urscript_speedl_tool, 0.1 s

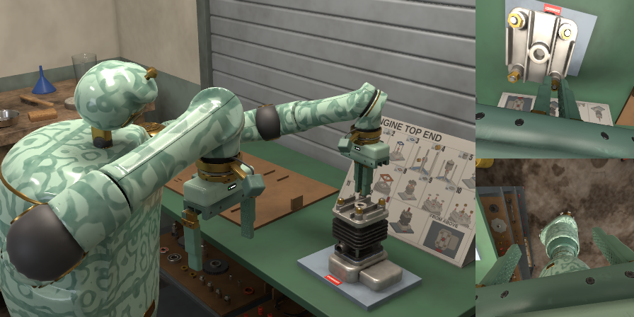R -38 488 840, 0 100 0, -65 0 -76, 110. L 276 625 1322, -1 100 -1, -55 0 83, 12. Base. Camera 833, -1 38 93, 100 3 0

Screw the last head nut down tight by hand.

speedl(in_tool([0.000, 0.000, 0.000, 0.00, 0.00, 0.00]), a=5) # right
rq_move(0) # right
speedl(in_tool([0.002, 0.004, 0.000, 0.00, 0.00, 2.24]), a=5) # left
rq_move(255) # left
set_base([0.000, 0.000, 0.00])
